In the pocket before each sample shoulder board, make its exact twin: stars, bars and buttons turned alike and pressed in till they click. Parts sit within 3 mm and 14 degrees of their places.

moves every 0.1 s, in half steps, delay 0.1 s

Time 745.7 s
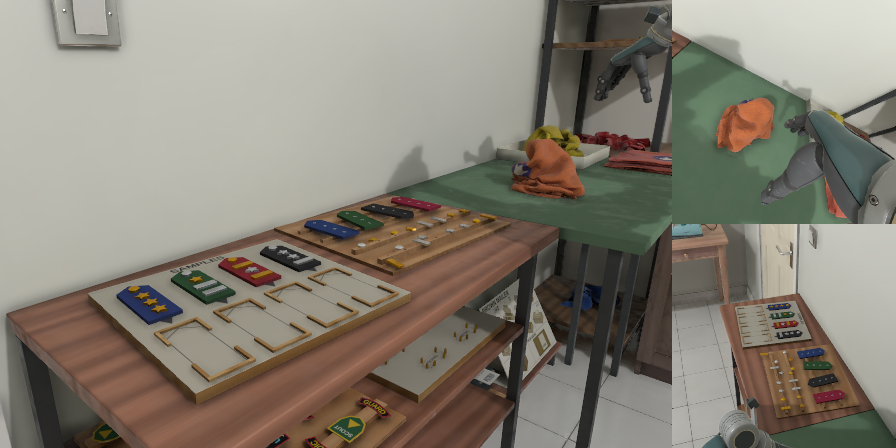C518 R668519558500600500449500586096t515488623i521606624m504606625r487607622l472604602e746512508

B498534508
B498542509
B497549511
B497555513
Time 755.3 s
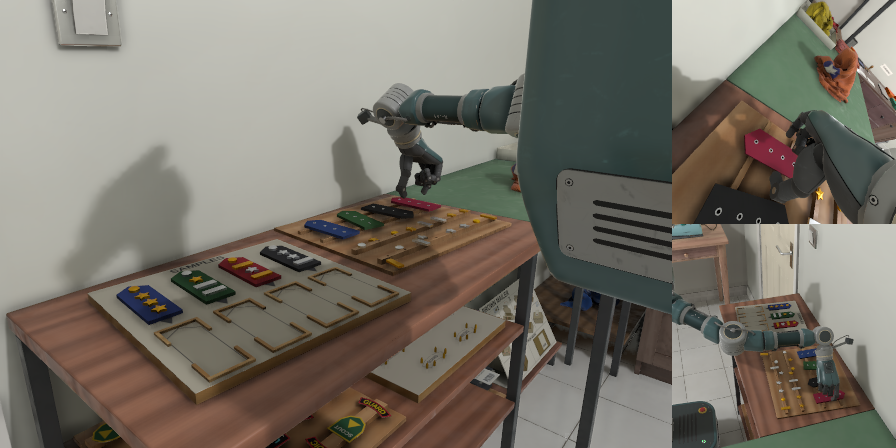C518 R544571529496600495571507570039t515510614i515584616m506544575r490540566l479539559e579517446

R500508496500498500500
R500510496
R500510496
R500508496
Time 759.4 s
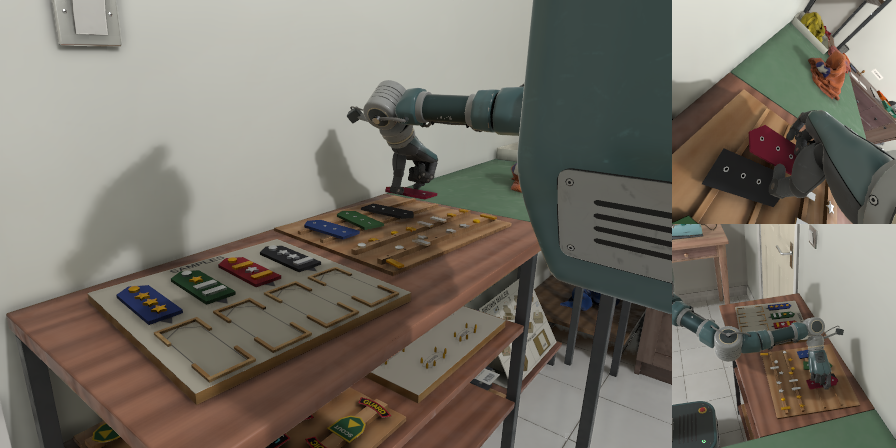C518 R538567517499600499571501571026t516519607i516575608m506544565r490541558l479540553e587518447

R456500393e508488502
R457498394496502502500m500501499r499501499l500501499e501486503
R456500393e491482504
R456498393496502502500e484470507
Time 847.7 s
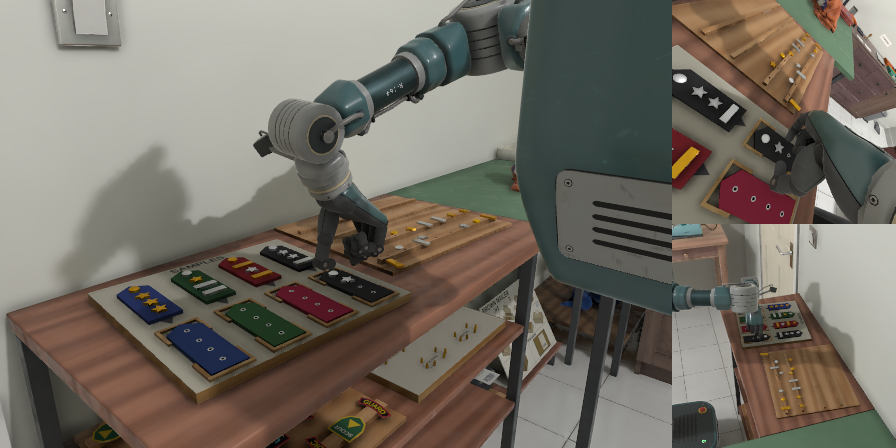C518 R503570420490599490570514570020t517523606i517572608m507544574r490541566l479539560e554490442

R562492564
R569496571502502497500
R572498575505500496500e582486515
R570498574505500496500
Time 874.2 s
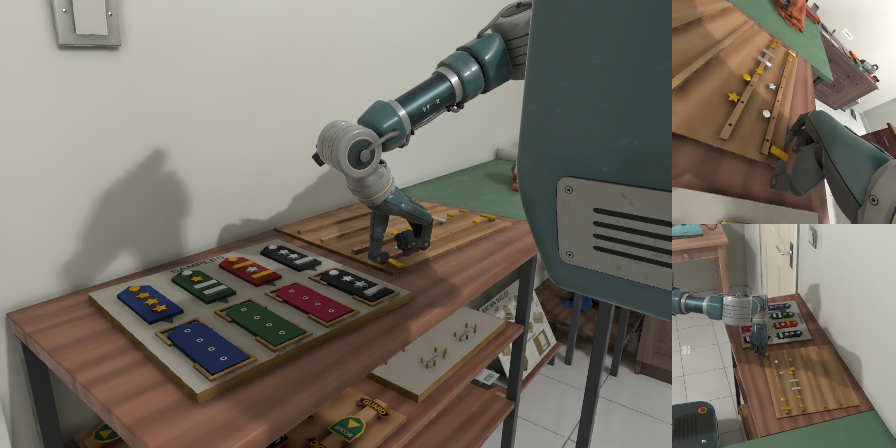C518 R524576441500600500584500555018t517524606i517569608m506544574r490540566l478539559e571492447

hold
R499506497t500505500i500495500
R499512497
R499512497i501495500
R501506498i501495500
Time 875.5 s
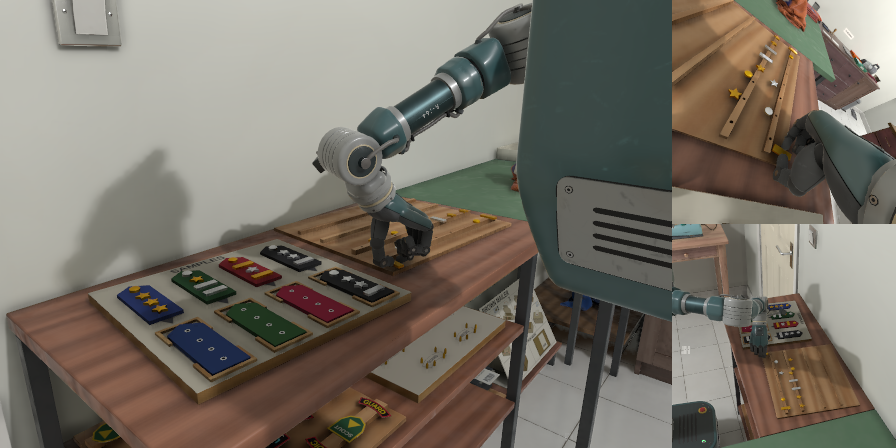C518 R524579441500600500584500554001t517534607i519556609m506544574r490540566l478539559e571493447

Rt501503498i501496497m500500497r500500498l501501498
Rr500500497
Rt501504498i501494498m500500497l501500497
R499496497t500505497i501494497m500500497r500500497l500500498
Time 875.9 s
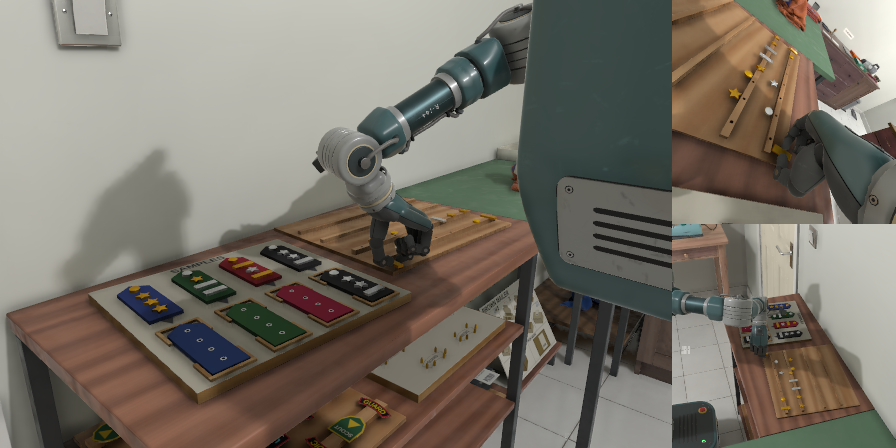C518 R524579441500600500584500554001t518534607i519556608m506544572r490540564l479540558e571493447

R499490497t500506497i501493496m500500497r500500497l500500498
R499482497m500500497l500500498
R498476496500498500500i501492496m500500497r500500497l501501498
R494472491500492500500
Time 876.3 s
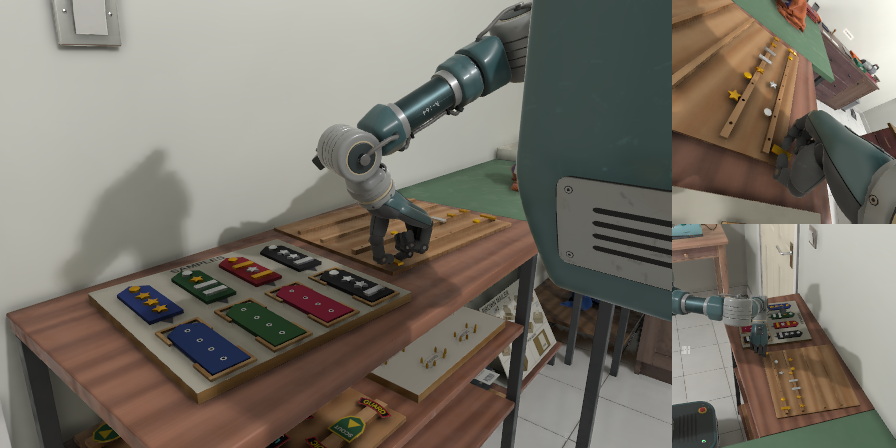C518 R524577441500600500584500555001t518534607i519555609m506544568r490540561l479540555e571492447

R490474487500484500500m500500497r500501497l500501498
R483478482501476498500
R479484477501470498500
R476492474500464500500t501507496m500501498r500501498l500501498
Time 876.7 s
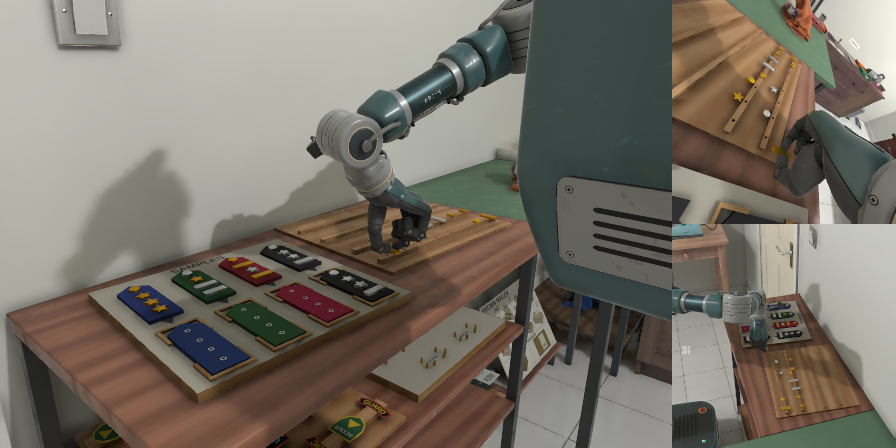C518 R522572439500600500578500563001t518534607i519555609m506544565r490541558l479541553e571489447

R475496473499462502500
R473498472500462500500
R473500472500462500500r499502499
R472500473500460500500
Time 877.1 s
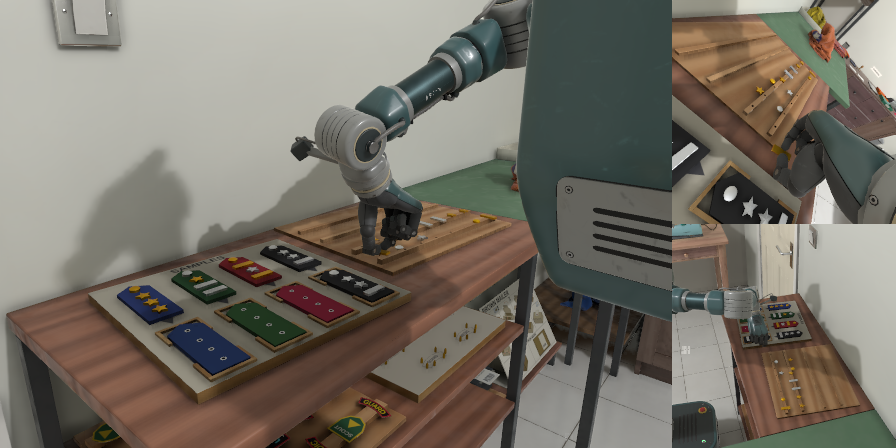C518 R517571434500600500559500581002t518534607i519555609m506545563r490542556l478542551e567487446

R472498473500460500500
R473498472500462500500
R473500472499462502500
R475500473501462503500
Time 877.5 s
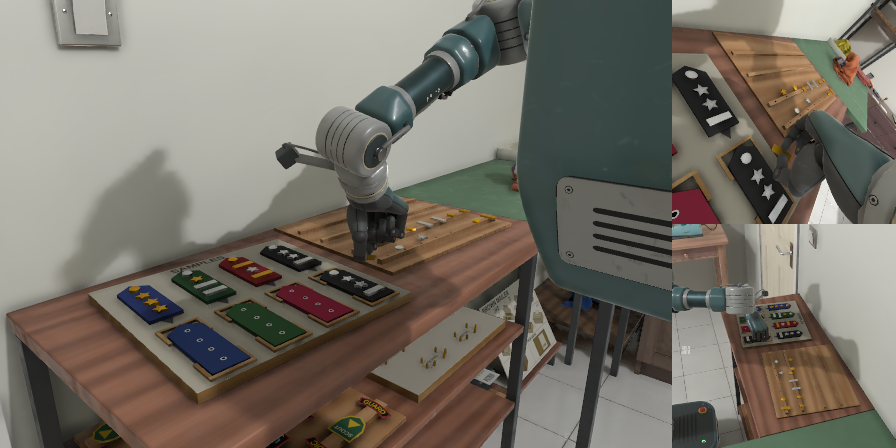C518 R511571429500600500534500594002t518534607i519555609m506545563r490543556l478542551e563486445

R475500473502462501500e484488492
R473500472500462500500
R473498472500460500500
R473498472500462500500
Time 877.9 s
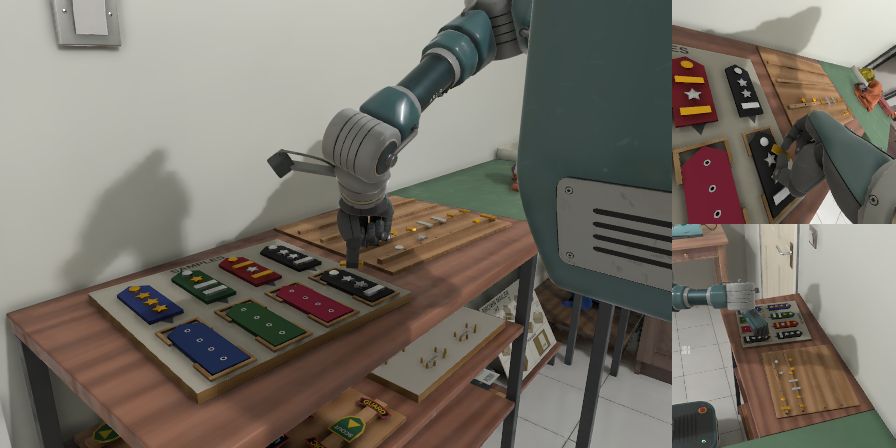C518 R505571424500600500506500600002t518534607i519555609m506545563r490543556l478542551e560484443

R475498473500462500500
R473500472499462502500
R472500473499462502500
R472500473500462500500
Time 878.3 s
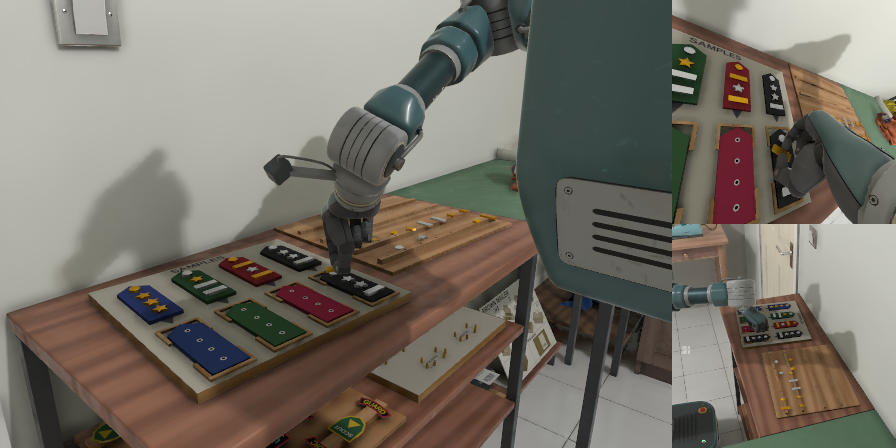C518 R499571418500600500478500598002t518534607i519555609m506545563r490543556l478542551e558483442

R475502473500460500500
R475504473500460500500
R475506473499462502500
R475508475499466502500
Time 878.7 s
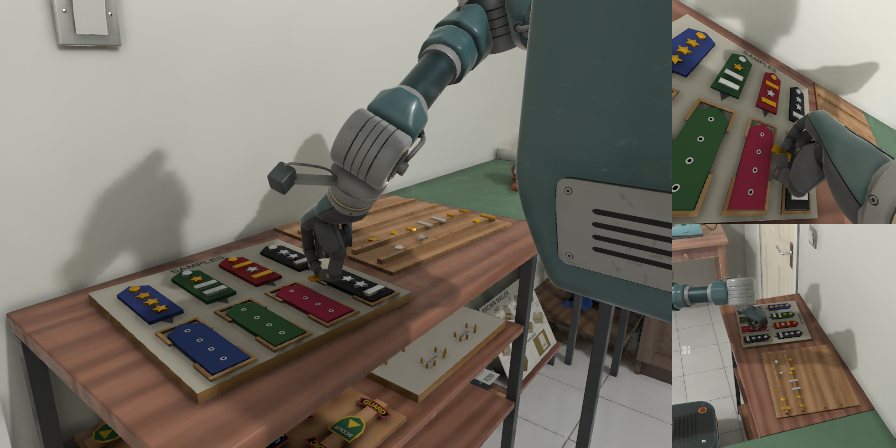C518 R494572413500600500452500588002t518534607i519555609m506545563r490543556l478542551e557482442

R479510477500470500500
R484508483502478501500
R490506487500486500500
R495502492500492500500
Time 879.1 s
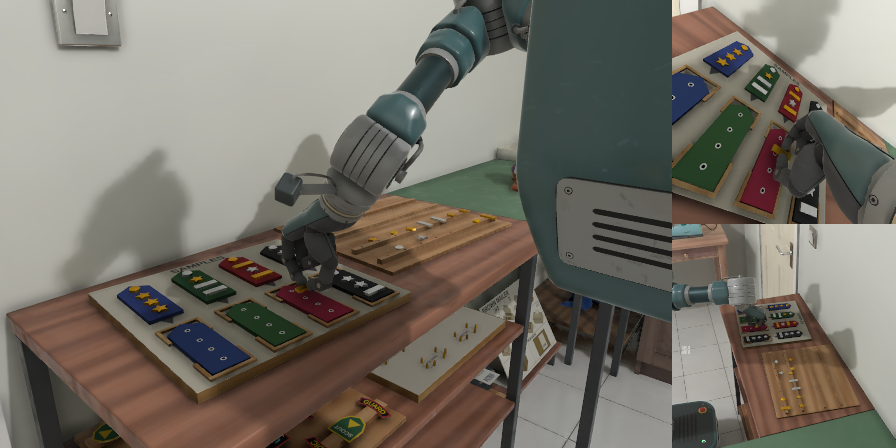C518 R489573409500600500434500575002t518534607i519555609m506545563r490543556l478542551e555483441

hold
hold
hold
R499500497
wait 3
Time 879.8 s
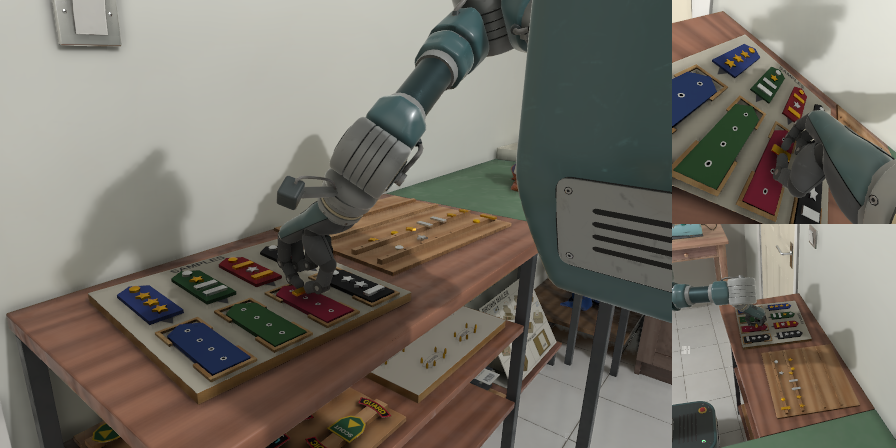C518 R489574408500600500431500573002t518534607i519555609m506545563r490543556l478542551e555483441

R502504497
R504508498
R504510498
R501510498
hold
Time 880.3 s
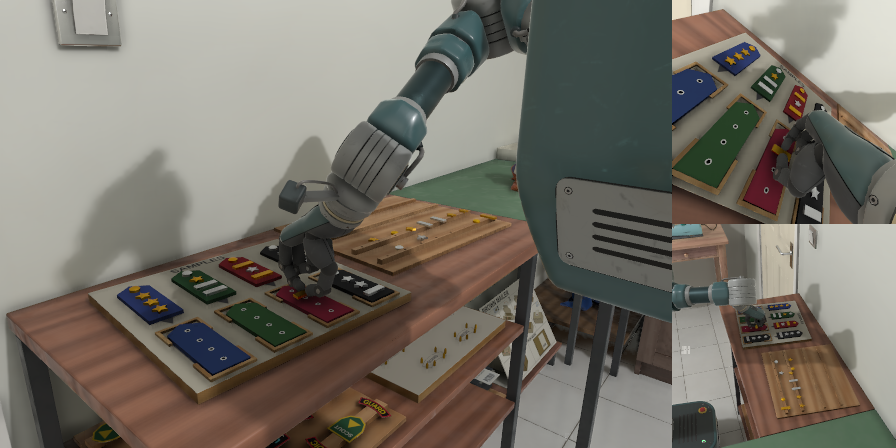C518 R489575408500600500432500573002t518534607i519555609m506545563r490543556l478542551e555484442

R499504497
hold
hold
Rt500505497i501494496
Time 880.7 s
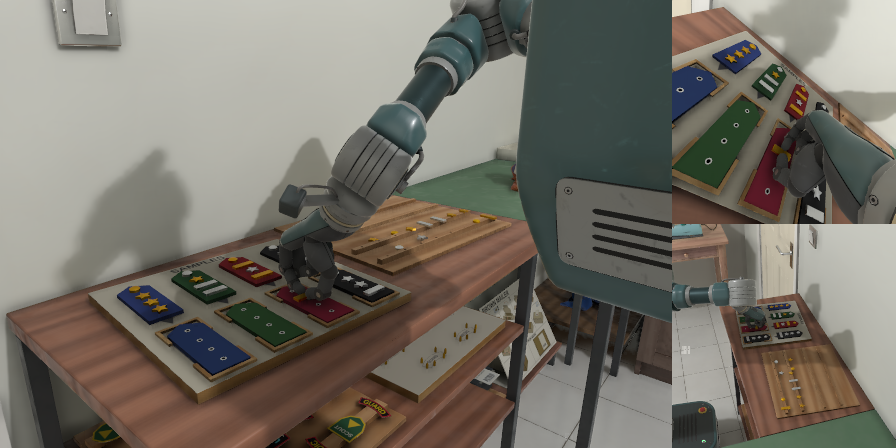C518 R489576408500600500432500573002t518534607i519555609m506545563r490543556l478542551e555485442

Rt500502499i501498499
Rt500499500i500501500
Rt500498500
Rt500497500i499502500
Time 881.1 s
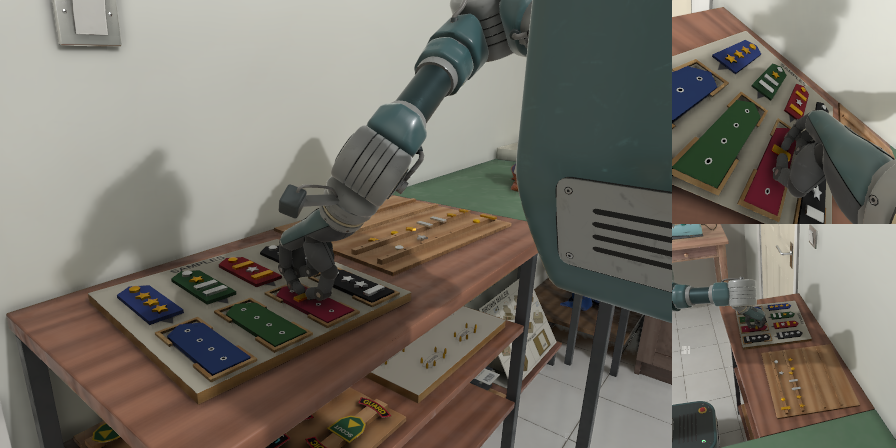C518 R489576409500600500432500573002t518534607i519556609m506545563r490543556l478542551e555485442

Rt500497500i499503500
R499500497t500495500i499507500m500500502r500499501l500499501
Rt499491501i498512499m500499505r500499502
Rt499493501i499511499m500500506r500498506l501498505
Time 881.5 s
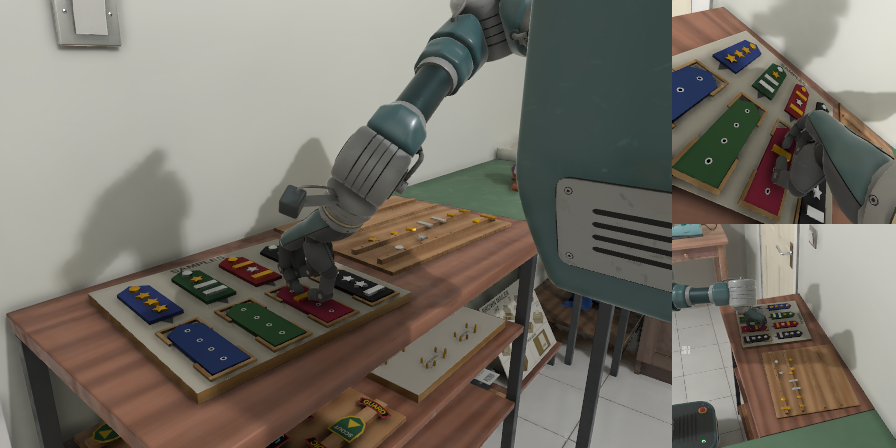C518 R489576408500600500432500573008t518530607i518559609m506545563r490543556l478542551e555485441

Rt499497499m500500506r500499504l501499504
Rt500501499i500502500m500500506r500499507l501499506
Rr500499505
Rm500499503r500498503l500499504
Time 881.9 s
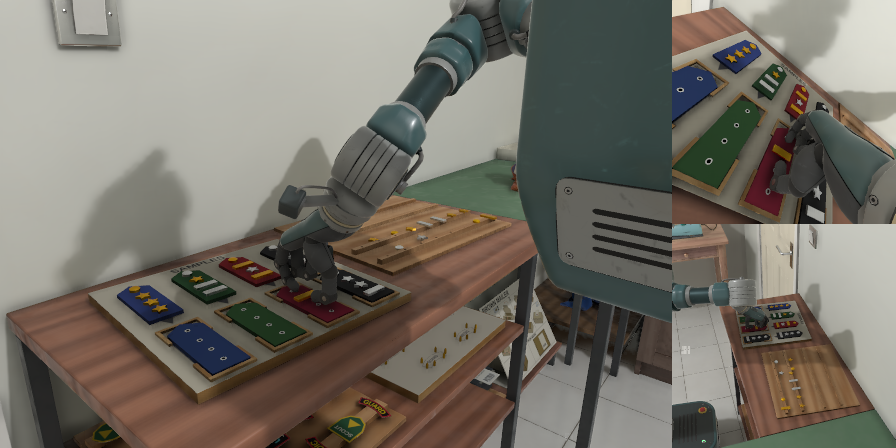C518 R489576408500600500432500573019t517524607i517570608m506544571r490541562l479540556e555485441

Rr500500502
R501496498r500500501
R501490498e501488498
R503484495498498499500
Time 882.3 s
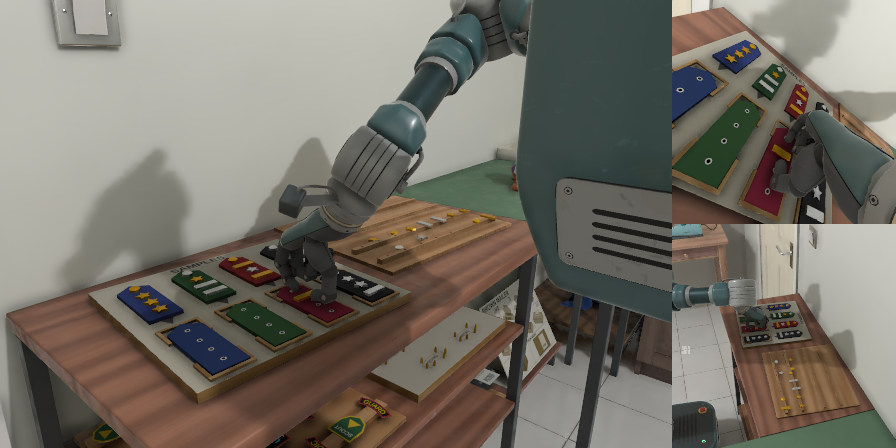C518 R489576409500600500432500573017t517525606i517570608m506543574r490540566l478539560e555485442

R514486478487498490500
R525494466479500480500
R520506472483500485500
R508520486494500494500
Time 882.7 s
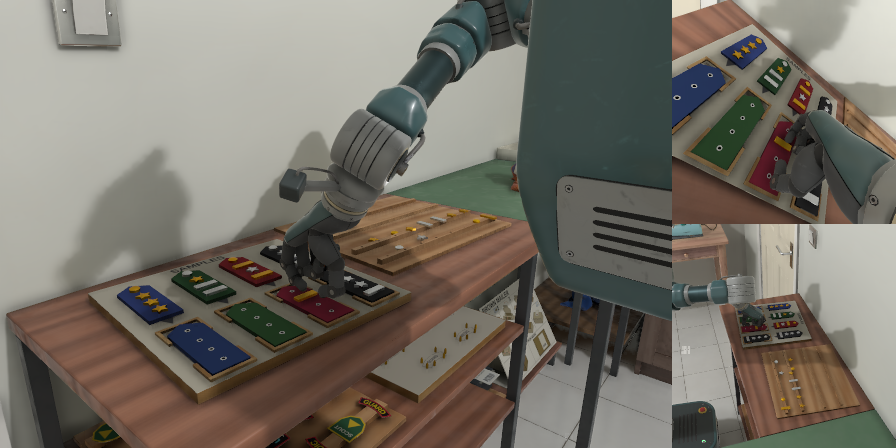C518 R493574404508599491432512572017t517525606i517570608m506543574r490540566l478539560e556481441

R502528497
R502530497
R504528493
Ri499504505
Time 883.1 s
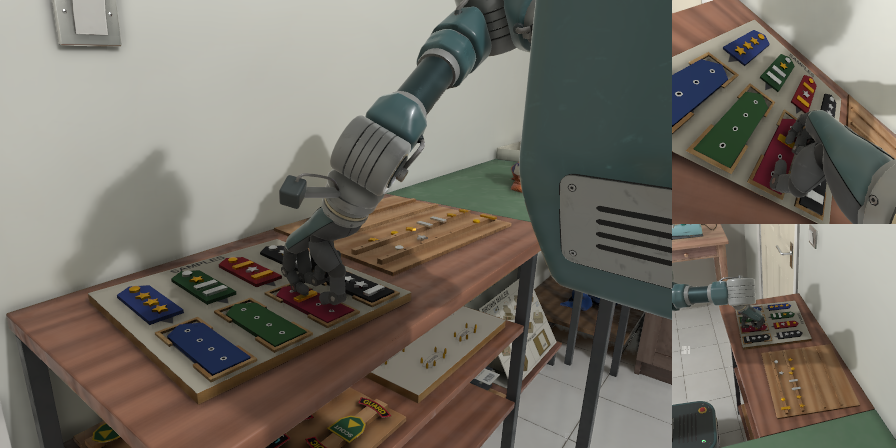C518 R492576404507599491432511572015t517525606i518566603m506543574r490540566l478539560e556483442

Ri498505506
Ri498506507
Ri498507508
R507526493i498508509
R507530493i498509509
Ri497510510
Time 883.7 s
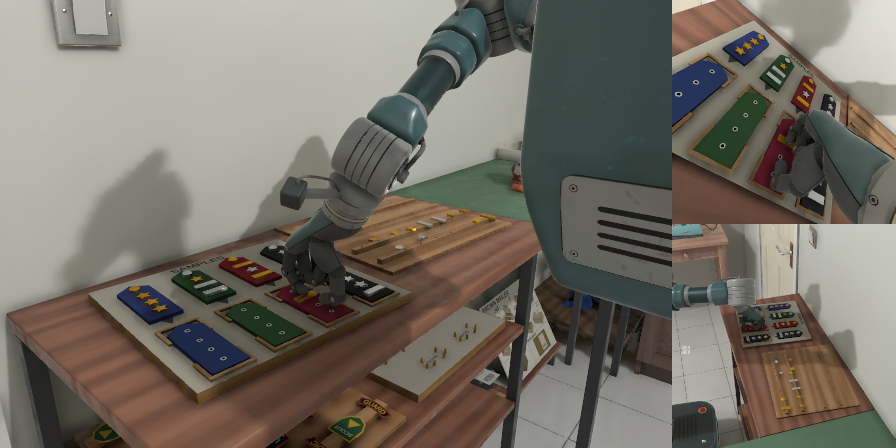C518 R492576404506599491432511572015t517525606i518566604m506543574r490540566l478539560e556483442

Ri497511510
hold
Ri497512509
R505528491t500498500i497514509
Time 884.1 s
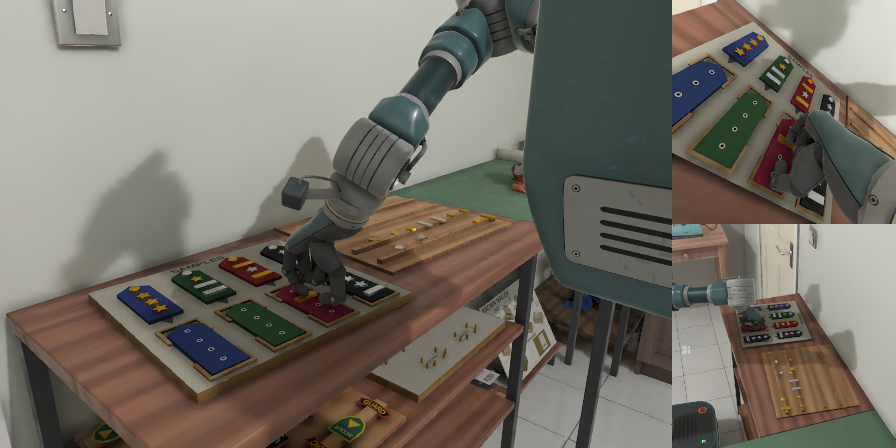C518 R492576404506600492432510572015t517525606i518566605m506543574r490540566l478539560e556484442

R505510491i497515508
R505492491i497516508
R502490497
R500490500i498512504
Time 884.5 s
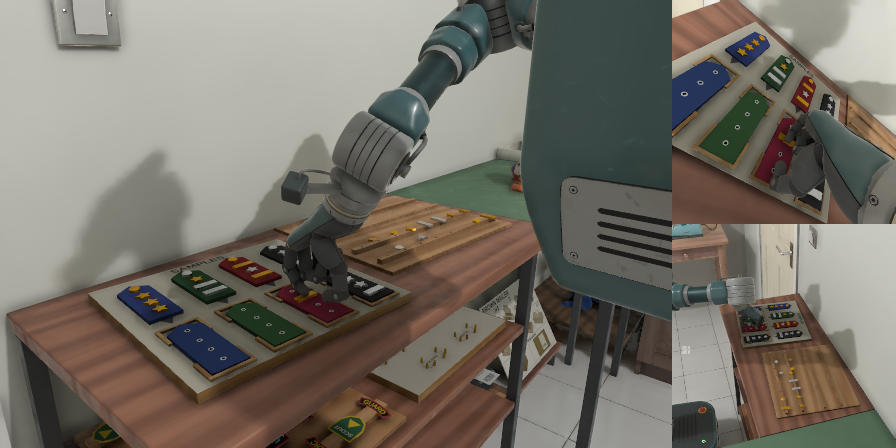C518 R493574403508599491432512572021t517523606i516574611m506543574r490540566l478539560e556482441

R503490502i499507501
R507486504499502497500i500503500
R517482515500508500500i502493496
R529480529502516501500i502491496
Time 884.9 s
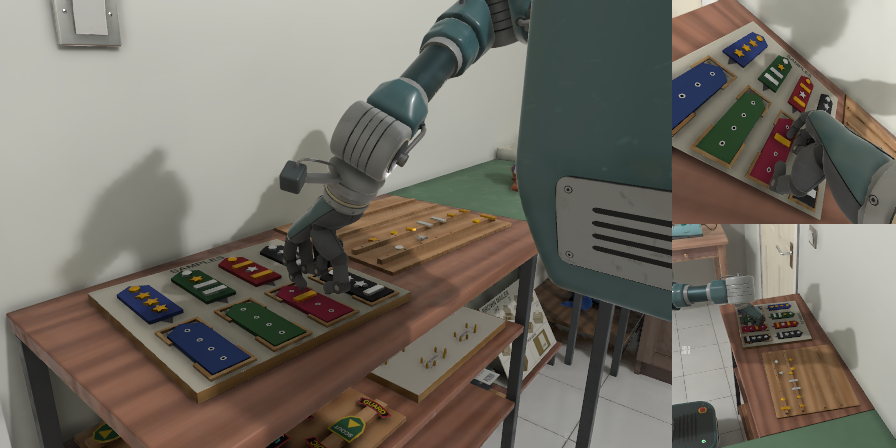C518 R494572404509599490433514573025t517522606i515581612m506543574r490540566l478539560e557480442

R545484549502522501500i501492496e557484514
R557490563502528501500
R565494573503534502500e589512520
R569498578504536500500e598530520
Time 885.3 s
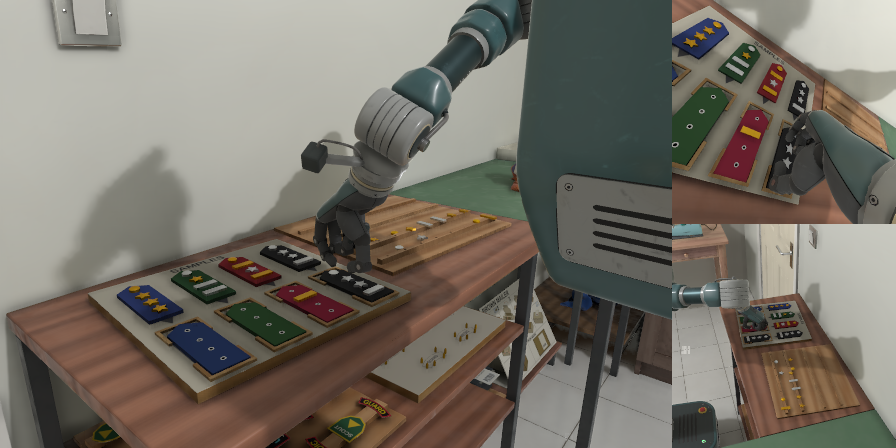C518 R504569416506599489446512583020t517523606i517572608m506543574r490540566l478539560e569477445

R571500579504538500500e601530515
R571500579504538500500e602536509
R571502579504536500500e596534500
R570500581504536500500e595524495
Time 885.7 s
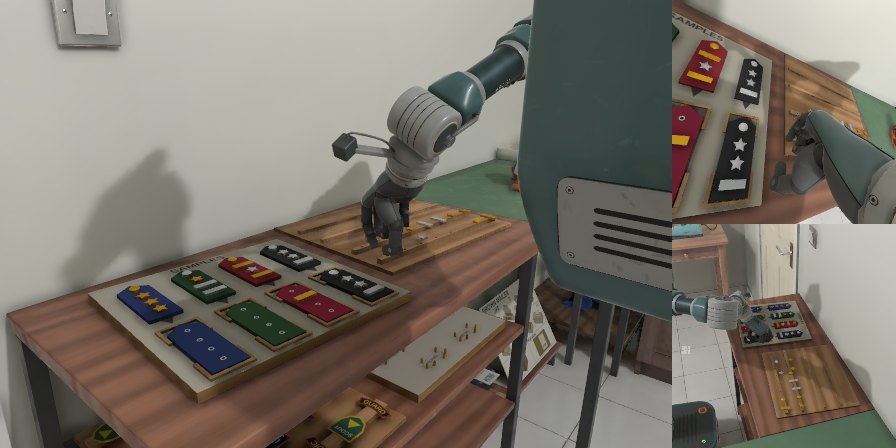C518 R519569433502600491470510595020t517523606i517572608m506543574r490540566l478539560e590484448

R571500579504536500500e587532488
R571498579506538499500e584532486
R572500582506538499500e572520483
R570500581506536499500
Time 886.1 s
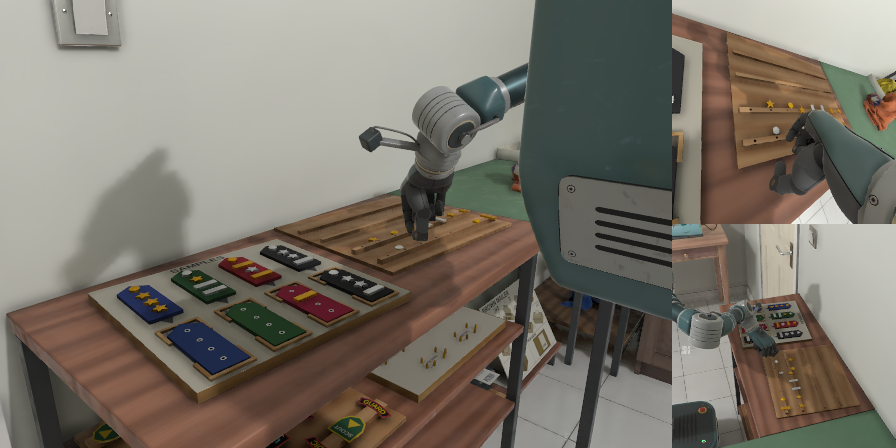C518 R534569450500600493497507600020t517523606i517572608m506543574r490540566l478539560e609490446

R570500581506536499500
R571500579506538499500
R571500579504538500500
R569504578504536498500
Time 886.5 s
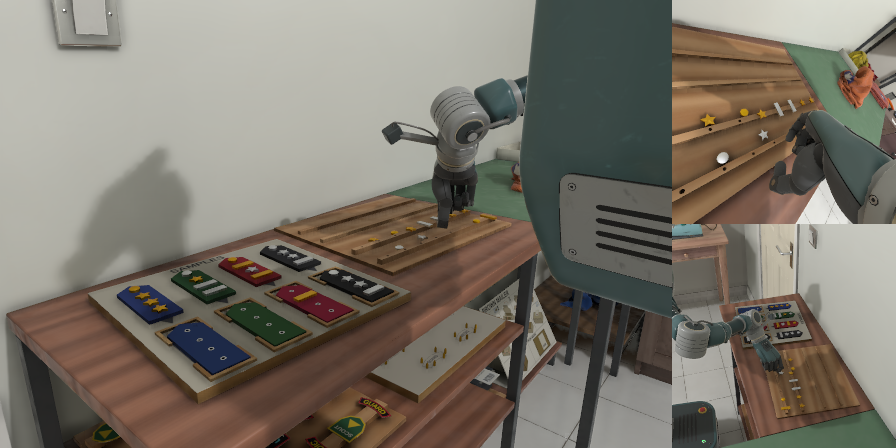C518 R550569470498600496526504596020t517523606i517572608m506543574r490540566l478539560e623493441

R568508580504536498500
R568510580504536498500
R564512572506534499500
R557514561504530498500
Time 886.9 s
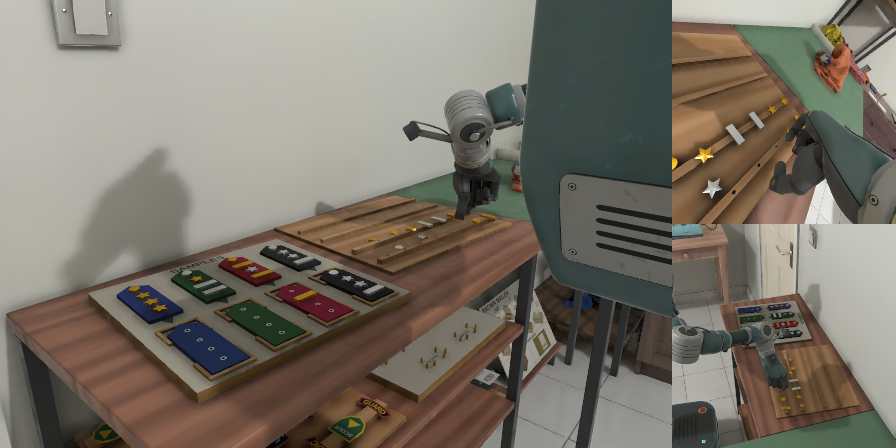C518 R563571485499600498548502588020t517523606i517572608m506543574r490540566l478539560e626494440

R541512544504522498500
R524508529503514499500
R510504513
R505500503
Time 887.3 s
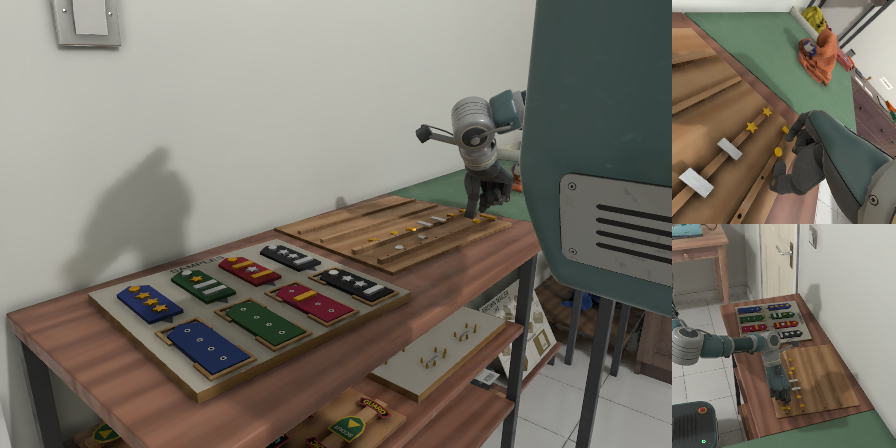C518 R571574494499600500560501580020t517523606i517572608m506543574r490540566l478539560e626495440

R501498498501500498500
hold
hold
hold
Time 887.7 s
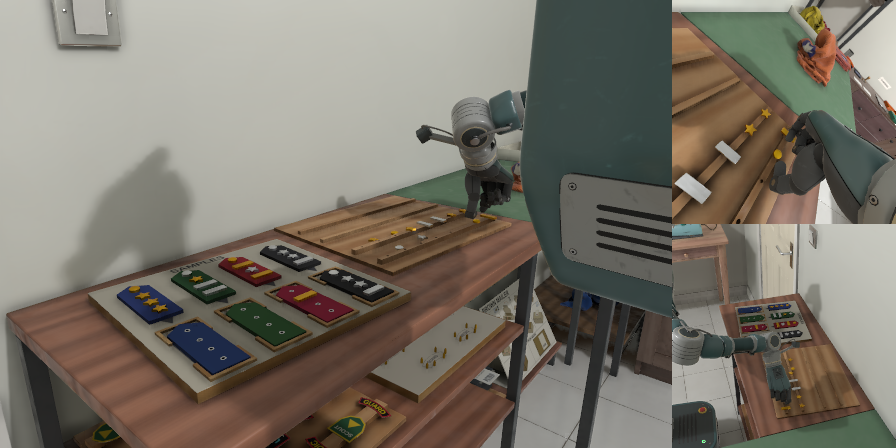C518 R571574495500600500560500580020t517523606i517572608m506543574r490540566l478539560e626495440

hold
R499510497t500501500i501495500
R499518497
R499518497i501495500
R499512497t500503500i500495500
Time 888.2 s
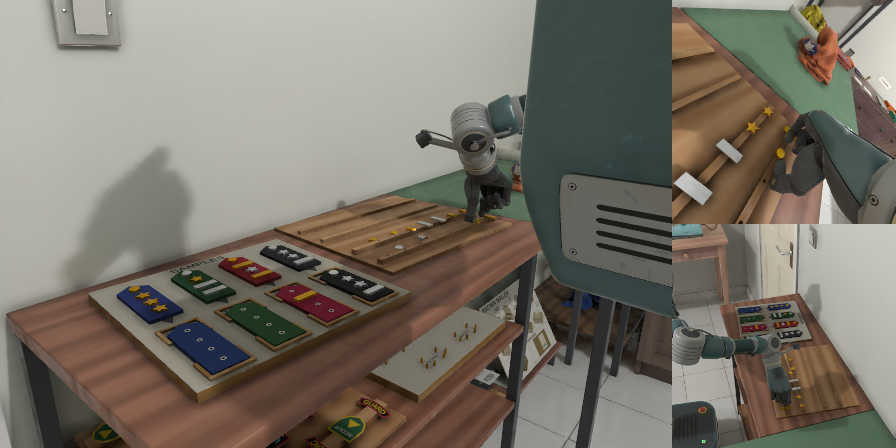C518 R571576495500600500560500580017t517524606i517568608m506543574r490540566l478539560e625496440

Rt500504500i500495500
Ri500495500
Rt501504500i501495500
Rt501503500i501495500
